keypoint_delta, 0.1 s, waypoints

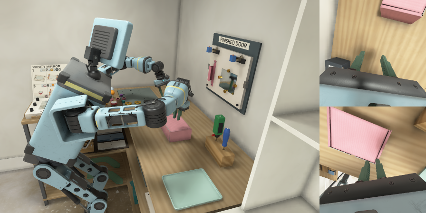R 121 571 1074, -6 99 10, 76 11 -63, 17. L 67 569 1431, 32 94 -9, -89 27 -36, 48. Base. Camera 1549, 2 43 90, 100 -4 0

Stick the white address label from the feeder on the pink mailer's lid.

R516493473519499504484497518 L486498543531499533514486529 B500500500
